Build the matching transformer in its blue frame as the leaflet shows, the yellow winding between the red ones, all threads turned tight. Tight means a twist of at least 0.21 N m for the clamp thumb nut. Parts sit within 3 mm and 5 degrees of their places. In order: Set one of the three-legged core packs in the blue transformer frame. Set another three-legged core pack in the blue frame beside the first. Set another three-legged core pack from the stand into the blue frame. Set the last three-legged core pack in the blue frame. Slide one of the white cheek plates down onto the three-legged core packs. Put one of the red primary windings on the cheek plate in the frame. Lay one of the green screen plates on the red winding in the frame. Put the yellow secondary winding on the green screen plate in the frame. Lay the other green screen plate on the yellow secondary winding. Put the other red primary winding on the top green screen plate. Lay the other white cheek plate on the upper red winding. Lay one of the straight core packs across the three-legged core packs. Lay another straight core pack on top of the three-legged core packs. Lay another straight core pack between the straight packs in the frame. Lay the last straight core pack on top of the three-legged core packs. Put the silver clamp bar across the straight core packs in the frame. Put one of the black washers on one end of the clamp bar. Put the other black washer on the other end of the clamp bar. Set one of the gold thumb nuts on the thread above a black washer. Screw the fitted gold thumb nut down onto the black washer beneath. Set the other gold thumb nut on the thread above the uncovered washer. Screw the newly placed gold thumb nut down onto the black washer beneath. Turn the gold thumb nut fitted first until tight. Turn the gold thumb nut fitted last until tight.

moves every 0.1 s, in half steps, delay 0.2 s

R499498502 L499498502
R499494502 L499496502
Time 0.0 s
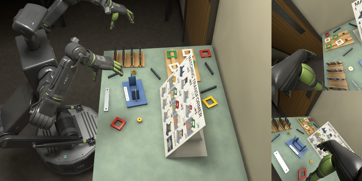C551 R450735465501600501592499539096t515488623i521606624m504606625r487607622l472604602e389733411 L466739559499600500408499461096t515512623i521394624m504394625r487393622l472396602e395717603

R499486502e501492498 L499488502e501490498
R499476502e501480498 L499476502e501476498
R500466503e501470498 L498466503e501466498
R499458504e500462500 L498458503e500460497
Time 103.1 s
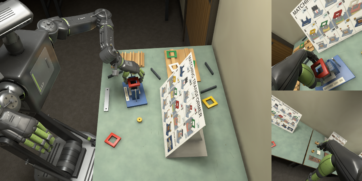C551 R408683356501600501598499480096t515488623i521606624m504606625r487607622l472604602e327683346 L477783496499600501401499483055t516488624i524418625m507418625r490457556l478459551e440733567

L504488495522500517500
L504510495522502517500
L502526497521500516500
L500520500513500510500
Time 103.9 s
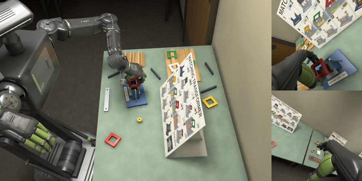C551 R409684356501600501598499480096t515488623i521606624m504606625r487607622l472604602e327683346 L478782496481595524403486481055t515488624i524418625m507418625r490457556l478459551e448733555

L499508502
L499516502501500498500
L499514502
L498508499
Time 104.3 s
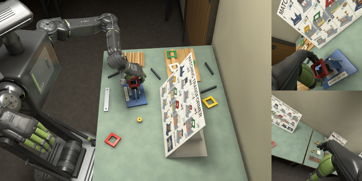C551 R409683356501600501598499480096t515488623i521606624m504606625r487607622l472604602e327683346 L478784496482595524403486481055t515488624i524418626m507418625r490457556l478459551e447733555

hold
L498500499
L499502502
L499504502t502489499
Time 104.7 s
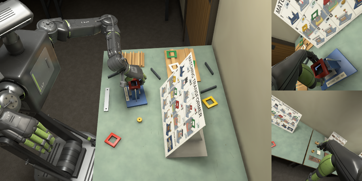C551 R409684356501600501598499480096t515488623i521606624m504606625r487607622l472604602e327683346 L478786495482595525403487481055t515488624i524418626m507418625r490457556l478459551e447734554

L496502502500500497500
L492498501499500494500
L489498501498500486500
L490498503495502481500
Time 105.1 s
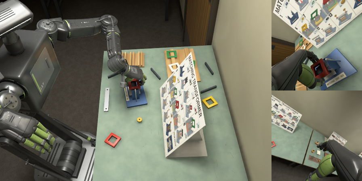C551 R409683356501600501598499480096t515488623i521606624m504606625r487607622l472604602e327683346 L477787495483596524403488481056t515489624i524418626m507418625r490457556l478459551e447735555

L492498507488502486500e486496527
L496500512483500492500
L497502513475500493500
L497506510469500494500
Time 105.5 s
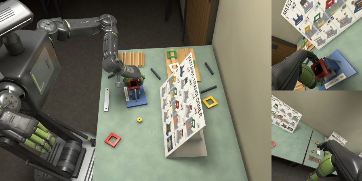C551 R409684356501600501598499480096t515488623i521606624m504606625r487607622l472604602e327683346 L476787496494598519402497483056t515489624i524418626m507418625r490457556l478459551e444735560

L498502509478500496500
hold
hold
hold
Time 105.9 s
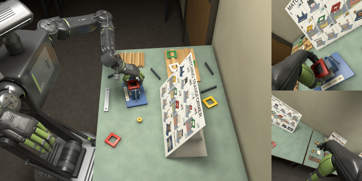C551 R408683356501600501598499480096t515488623i521606624m504606625r487607622l472604602e327683346 L476788497497600502402498483056t516489624i524418626m507418625r490457556l478459551e439735567

L497504500501500496500
L497512500500502490500
L496528502499502492500
L498540503
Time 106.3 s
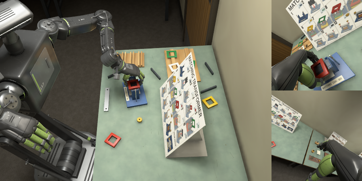C551 R409684356501600501598499480096t515488623i521606624m504606625r487607622l472604602e327683346 L476789496499600503401500483056t516489624i524418626m507418625r490457556l478459551e439736567

L499536502
L500522500t500491500i500505500m499504500
L499510502t500497500i500502500m500501500
Lt500501500i500499500m500499500
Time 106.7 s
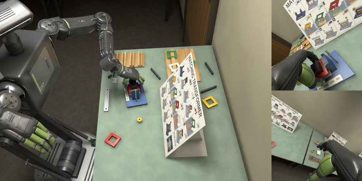C551 R408683356501600501598499480096t515488623i521606624m504606625r487607622l472604602e327683346 L476796497502600502401502484056t516489624i524418626m507418625r490457556l478459551e437740567

Lt500503500i500497500m500497500
Lt500505500i500495500m500495500
Lt500505500i500495500m500495500r500500503l500501501
L499498502t500503500r500501504l501502505
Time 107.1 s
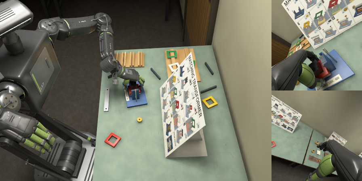C551 R408683356501600501598499480096t515488623i521606624m504606625r487607622l472604602e327682346 L476797497502600502401502484060t515491625i524416626m507416626r490457556l478459551e437740567

Li500499500r500502507l500501504
L499496502r499501504l500501503
L499488502r499499503l500500502
L499478502r500500502
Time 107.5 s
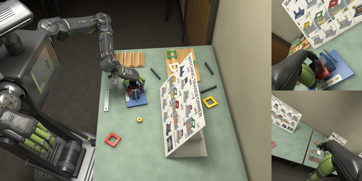C551 R408683356501600501598499480096t515488623i521606624m504606625r487607622l472604602e327683346 L476797497502600502401502484068t515495625i524412626m507412626r490459561l478460555e437740567

L500460500r500500502l501500502e507480500
L500444500e510470503
L500438503r500500502l500500502
L504440508t500501500i500498500m500499500l500500502
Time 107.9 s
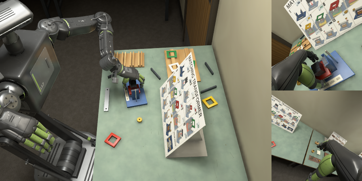C551 R408683356501600501598499480096t515488623i521606624m504606625r487607622l472604602e327682346 L476791496502600502401502484068t515495625i524412626m507412626r490459564l479461557e438736567

L528448532500502500500r500501501
L557458557500504500500i500499500r500501501
L577470567500504500500
L584478562500504500500
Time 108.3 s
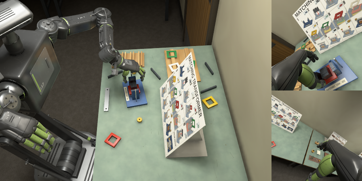C551 R408684356501600501598499480096t515488623i521606624m504606625r487607622l472604602e327683346 L480779500502600502401502485070t515495625i524410626m507411626r490459566l478461559e436730572

L591486555498506499500
L595492550498506499500
L591496552500506500500e503490500
L586498559500506500500e503490500
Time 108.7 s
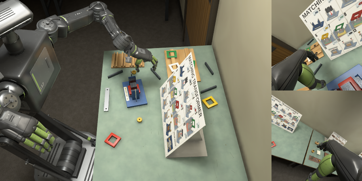C551 R408683356501600500598499480096t515488623i521606624m504606625r487607622l472604602e327683346 L499776513502600502401502488070t515496625i524410626m507411626r490460566l478461559e434727576

L574498572500506497500e495492506
L559500584500506497500e491492511
L544500597500504500500
L530502602500504500500
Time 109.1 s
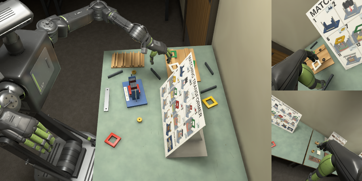C551 R409683356501600501598499480096t515488623i521606624m504606625r487607622l472604602e327683346 L517775526501600501400502493070t515496625i524410626m507411626r490460566l478461559e434725576

L525510602498506499500
L526526598500506500500
L530540592501506498500
L533554581501506498500
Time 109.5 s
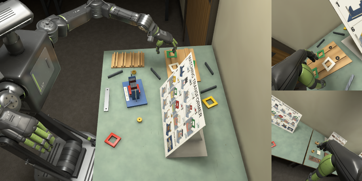C551 R408683356501600500598499480096t515488623i521606624m504606625r487607622l472604602e327683346 L524778548501600501400501497070t515496625i524410626m507411626r490460566l478461559e430725580

L535566570
L533568558500504500500
L520544533
L507514510
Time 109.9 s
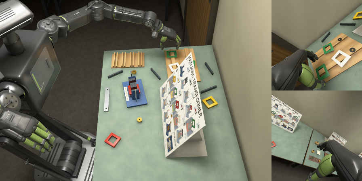C551 R409683356501600500598499480096t515488623i521606624m504606625r487607622l472604602e327683346 L531790565501600501400501500070t515496625i524410626m507411626r490460566l478461559e434730575

hold
L496496499501500498500
hold
hold
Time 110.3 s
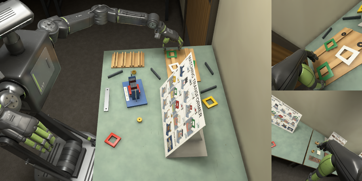C551 R409683356501600500598499480096t515488623i521606624m504606625r487607622l472604602e327683346 L534794567501600500400501502070t515496625i524410626m507411626r490460566l478461559e435731574

hold
hold
L498496499
hold
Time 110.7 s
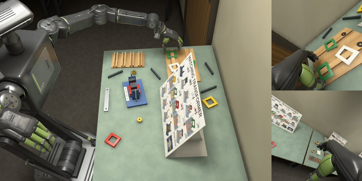C551 R409683356501600500598499480096t515488623i521606624m504606625r487607622l472604602e327683346 L533794567501600501400501502070t515496625i524410626m507411626r490460566l478461559e435731574

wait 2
L498518499
L498538499
L498542499
L498532499
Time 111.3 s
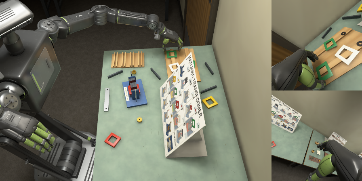C551 R409683356501600500598499480096t515488623i521606624m504606625r487607622l472604602e327683346 L533798567501600501400501502070t515496625i524410626m507411626r490460566l478461559e435733573

L497522500e505502494
L497514500e504498495
L500504500e504502495
hold
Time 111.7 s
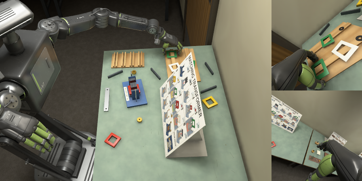C551 R409683356501600500598499480096t515488623i521606624m504606625r487607622l472604602e327682346 L533804567501600501400501502070t515496625i524410626m507411626r490460566l478461559e436734571

hold
L497498500t500495500i500505500m500506500
Lt500489500i500511500m500512500
Li500511500
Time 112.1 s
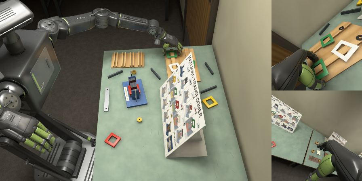C551 R409683356501600500598499480096t515488623i521606624m504606625r487607622l472604602e327683346 L533804567501600501400501502068t515495625i524411626m507412626r490460566l478461559e436735571

Lt500497500i500501500m500501500r500500499
Lt500496500m499499499r500500497l501500498
L497492500
L497486500t500494499i499502499m500504499r500500497l501500497
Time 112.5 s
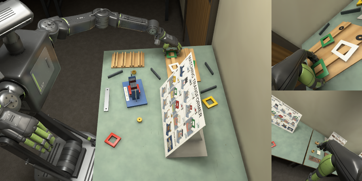C551 R409683356501600500598499480096t515488623i521606624m504606625r487607622l472604602e327683346 L533804567501600501400501502058t515490625i524417626m507417626r490460565l479461559e436735571

L499478502t500496500i499503500r500500497
L500472500l500500498
L498468499t500496500r500499498l500499498
L497468500t500495500i500502500m500503500r500499498
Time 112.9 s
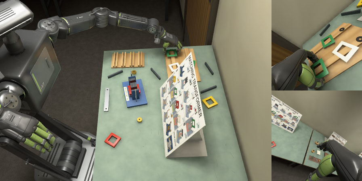C551 R409683356501600500598499480096t515488623i521606624m504606625r487607622l472604602e327683346 L533801567501600501400501502057t515490625i523417626m507418625r490460562l479460556e436733572

L497480500
hold
hold
L483464477502498501500
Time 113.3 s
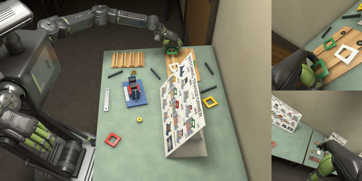C551 R409683356501600500598499480096t515488623i521606624m504606625r487607622l472604602e327682346 L533797567501600501400501502057t515490625i523417626m507418626r490459560l479459554e435732573

L467432452503496502500
L460422434506494502500
L461434422508494503500
L467450409508494503500
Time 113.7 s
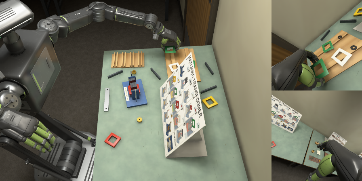C551 R409683356501600500598499480096t515488623i521606624m504606625r487607622l472604602e327683346 L528786559500600503400500499057t515490625i523417626m507418626r490459560l479459554e431727578

L472464402506494505500
L474480399506494505500e532492472
L472490398506494505500
L460496401506496505500
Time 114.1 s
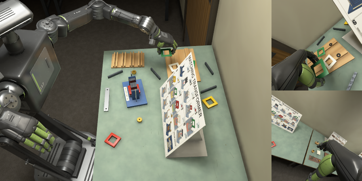C551 R409683356501600500598499480096t515488623i521606624m504606625r487607622l472604602e327682346 L522779539497600509400498494057t515490625i523417626m507418626r490459560l479459554e435725575

L445498407506496505500
L430498421506494505500
L419498435506494505500
L410500446506494505500e509500489
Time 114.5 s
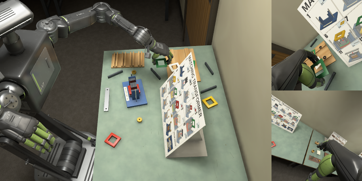C551 R409683356501600500598499480096t515488623i521606624m504606625r487607622l472604602e327683346 L511778519494599514401495490057t515490625i523417626m507418626r490459560l479459554e440726570

L405504452508496506500e509500489
L408510449508496506500
L411516445505494506500
L418526437505494506500
